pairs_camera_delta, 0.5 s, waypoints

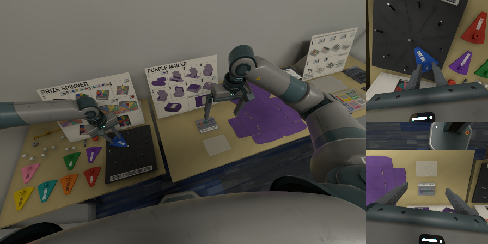R 171 -33 621, 0 55 83, -99 14 -9, 128. L -369 90 751, 0 55 83, -76 54 -36, 34. Base. Camera 1518, 0 -55 -83

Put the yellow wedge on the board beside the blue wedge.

R: position x=+0 y=+0 z=-1 | L: position x=-91 y=+28 z=-75 rotation rx=+0.1 ry=-6.1 rz=-9.0 grip=+5 | base forward=+0 left=+0 turn_left=+0.0
